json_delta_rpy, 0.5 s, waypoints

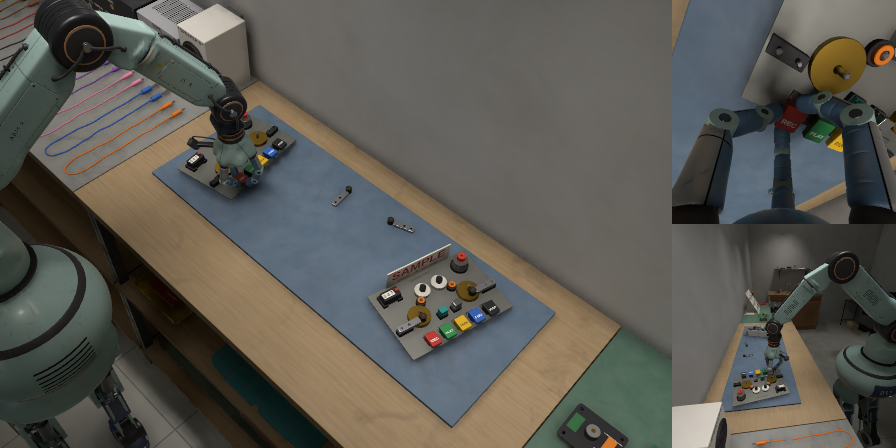R -101 -544 893, 1 -5 -100, 16 -99 6, 20, tips 0 -10 144, 21 10 145, -19 8 145. Base. Camera -1022 118 2085, 43 -47 -77, -72 -69 2

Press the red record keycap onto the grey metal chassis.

{"arm": {"position": {"x": 0.0, "y": -0.4, "z": -0.2}, "rotation": {"roll": -0.1, "pitch": 0.4, "yaw": 0.0}, "grip": 0.32, "thumb": {"thumb_x": 0.0, "thumb_y": -18.3, "thumb_z": 2.3}, "index": {"index_x": 8.7, "index_y": 7.2, "index_z": 1.3}, "middle": {"middle_x": -8.7, "middle_y": 7.2, "middle_z": 1.4}}, "base": {"forward": -0.1, "left": 0.0, "turn_left": 0.0}}
